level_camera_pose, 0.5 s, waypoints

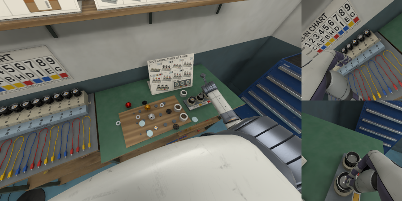R 428 636 517, -11 94 33, 96 1 29, 0, tips 15 38 126, 17 51 125, 6 44 66, -10 42 58, -22 41 53. L -571 345 88, 0 100 0, 37 0 -93, 96, tips 15 12 123, 21 -106 124, 4 -106 125, -13 -107 122, -28 -104 102. Base. Head -22 55. Camera 745, 0 82 57, 100 0 0
R607659379489594533596501529000t500500500i500500500m500500500r500500500l500500500 L357586272500600500537500407096t500500500i500500500m500500500r500500500l500500500 B500500500 E500500

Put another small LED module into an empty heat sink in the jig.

R609659380489594533596501529000t500509497i500496499m500499501r500500501l501500500
